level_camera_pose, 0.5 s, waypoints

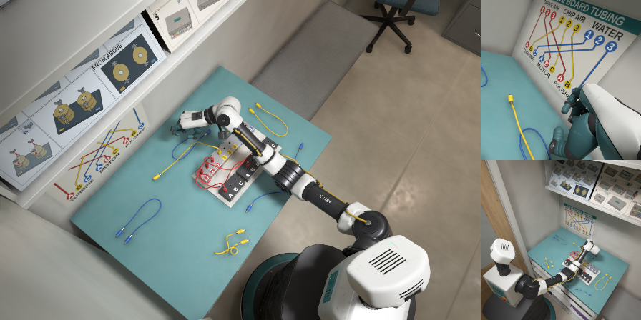R -157 1160 608, -39 91 -15, -92 -40 0, 13, tips 17 27 106, 17 67 108, 7 43 74, -10 40 66, -21 39 59. Base. Camera 1272, 5 91 41, 100 -5 0
R461790402461591485408460500013t500500500i500500500m500500500r500500500l500500500 B500500500

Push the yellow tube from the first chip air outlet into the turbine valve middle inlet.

R447802387464588471419485556014t500499500
